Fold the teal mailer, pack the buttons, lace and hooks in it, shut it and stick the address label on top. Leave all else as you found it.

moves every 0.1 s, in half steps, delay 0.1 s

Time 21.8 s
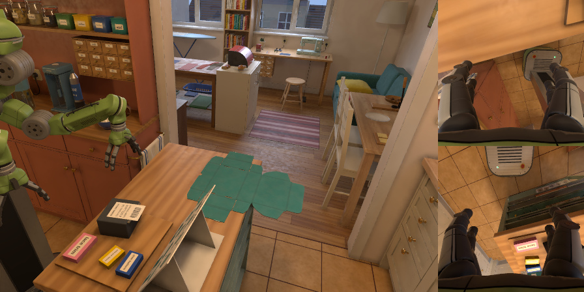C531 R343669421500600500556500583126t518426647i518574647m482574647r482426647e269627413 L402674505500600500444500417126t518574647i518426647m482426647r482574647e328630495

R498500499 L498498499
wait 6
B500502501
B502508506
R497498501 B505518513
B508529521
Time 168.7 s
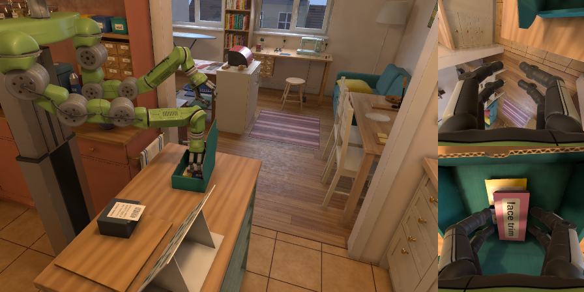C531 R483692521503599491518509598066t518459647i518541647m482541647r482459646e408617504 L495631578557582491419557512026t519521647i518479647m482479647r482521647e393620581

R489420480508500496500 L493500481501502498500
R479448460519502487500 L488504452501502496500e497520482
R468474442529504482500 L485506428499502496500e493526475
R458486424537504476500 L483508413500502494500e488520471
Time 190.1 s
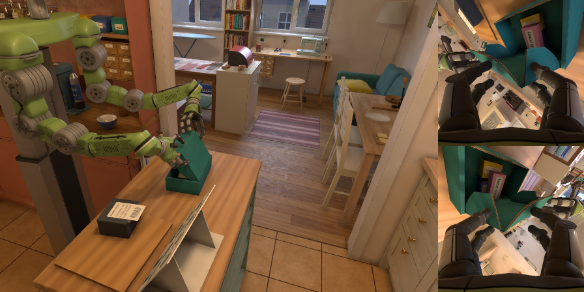C531 R466658494540557572469435569065t518460646i518541647m482540647r482460647e370631472 L475658536507557418557565550064t518540646i518460646m482460647r482540647e397636582

R466544502490494465500 L461542496497504463500
R468544503487494467500 L465544498499502464500
R477538501483494474500 L475540499503502470500
R485532502480496483500 L485532500513502477500
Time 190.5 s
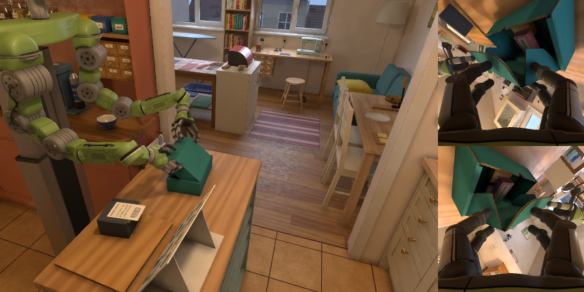C531 R459666494550553569451452573065t519460646i518541647m482540647r482460647e357640476 L467666536520553418573548548064t519540646i518460646m482460647r482540647e381647582

R494520500486498491500 L492514498535498482500
R498508499 L493496496550494480500
L494480492548498467500
R497496497499502502500 L493474489541508454500
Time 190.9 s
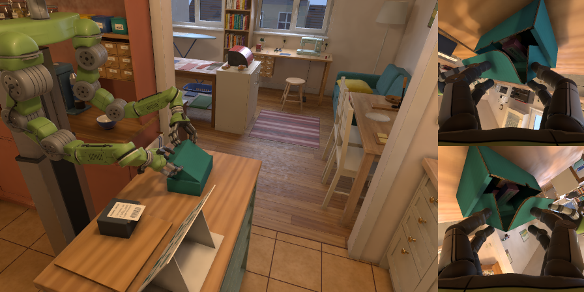C531 R459670494552555565448461576065t519460646i518541647m482540647r482460647e353642478 L466669536531569435578521559067t519541647i518458646m482460647r482540647e374649580

R495478490495508509500 L491476487534520450500
R496458484490516518500 L492482485526532456500t499498500i500502500
R519454481485524529500 L495488484511546466500
R543462482480530538500e574494491 L500496485494558479500i500503500e510502501
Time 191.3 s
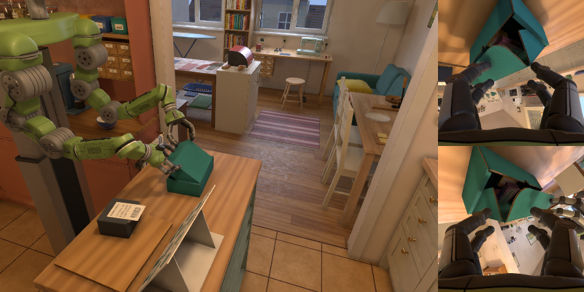C531 R458665491552563558458460582065t519460646i518541647m482540647r482460647e353640478 L465664533544570443588480543065t518540647i518459646m482460647r482540647e368651578

R562470483476534543500 L509504492473558498500t500501500e560492510
R571478486476536543500 L511508497460552513500e581490515
R575494500479532535500 L510502501469532511500
R572516516483526528500 Li500500501
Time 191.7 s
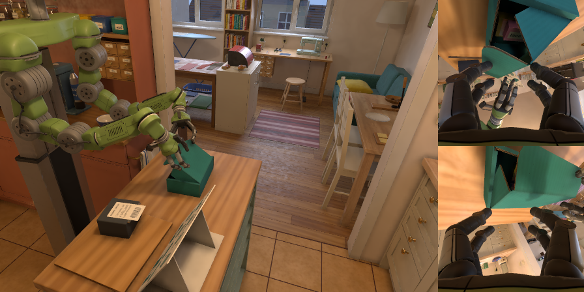C531 R472660487540585534491467594065t519460646i518541647m482540647r482460647e372633477 L466664530517555418598485510064t518540647i518460646m482460647r482540647e379650580

R568530531487520521500 L493498502497502501500
R567540542491514514500
R570548545492512512500
R572550543492512512500
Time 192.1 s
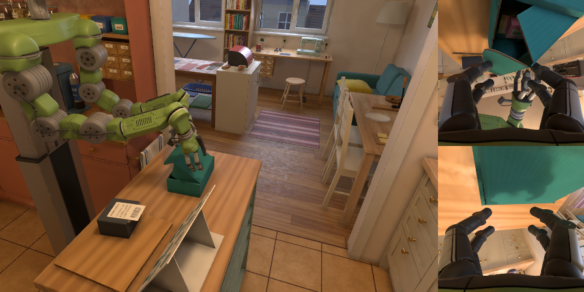C531 R488667494529593521509475597065t519460646i518541647m482540647r482460647e391624481 L466664531515553417599486509064t518540647i518461647m482460647r482540647e382649581

R569548542493512510500
R563546538493510508500 Li500500499
R544532526496508507500 Li500500499
R517514512
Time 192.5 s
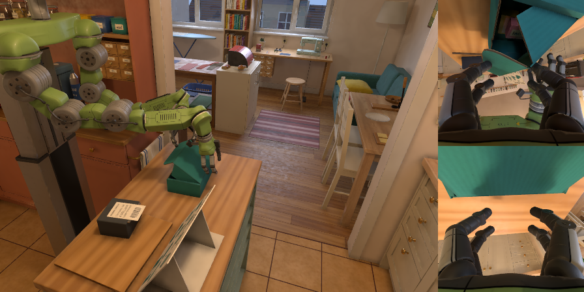C531 R502677502522597514518482597065t519460646i518541647m482540647r482460647e409614487 L466665531515553417599487509065t518540647i518459647m482460647r482540647e382649581

hold
Li500502500
hold
hold
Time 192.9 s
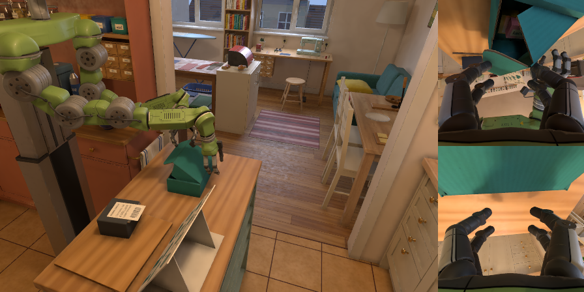C531 R503678503522597513519483597065t519460646i518541647m482540647r482460647e413611489 L466664531515553417599487509065t518540647i518460646m482460647r482540647e381649581

R496500499
R494498498 L498498499
L496498499
R494498500
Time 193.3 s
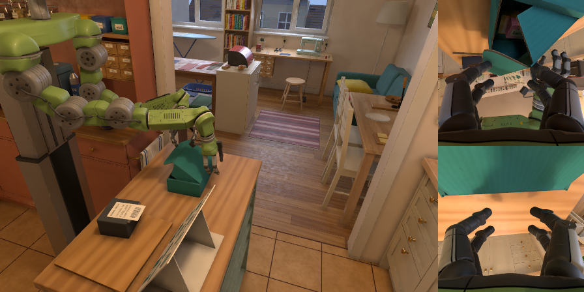C531 R503678503522597513519482597065t519460646i518541647m482540647r482460647e412611489 L466664531515553417599487509065t518540647i518459647m482460647r482540647e382649581

L496498499
hold
R496498499
hold
R497508497
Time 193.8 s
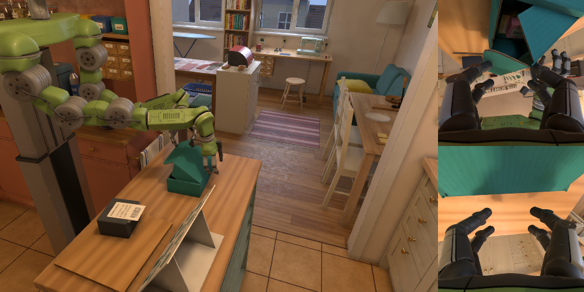C531 R503678503522597513519482597065t519460646i518541647m482540647r482460647e412612489 L466664531515553417599487509064t518540647i518460646m482460647r482540647e381649581

R497536491500506500500
R495556488500510500500 L503500499501502498500
R487556494 L514500496498506499500
R484540499 L522502496498508499500i500501500
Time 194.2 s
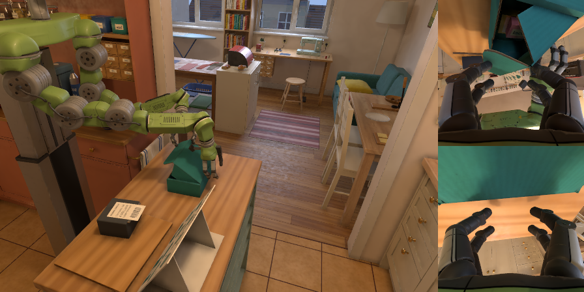C531 R503685502522597513523482596065t519460646i518541647m482540647r482460647e412614488 L466664531514553417599486508065t518540647i518459647m482460647r482540647e382649581

R487520502 L520510498i500501500
L511518497501502498500
R494500500 L508520494500500494500
L510524495500500494500i500503500
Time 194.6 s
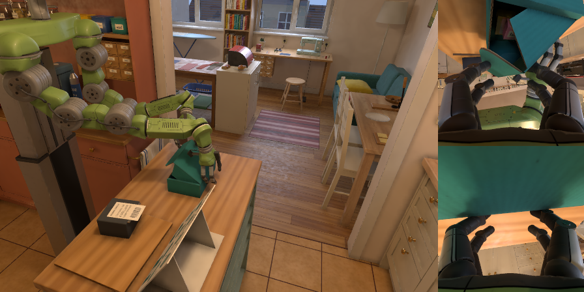C531 R501690502522597512523483596065t519460646i518541647m482540647r482460647e411617488 L470666530511552415599486504066t518540647i518458647m482460647r482540647e387648581

Rt499499500 L518524495499498497500
L518526495496498499500i500504500
L506528500491496495500
L492534504488496490500i500506500
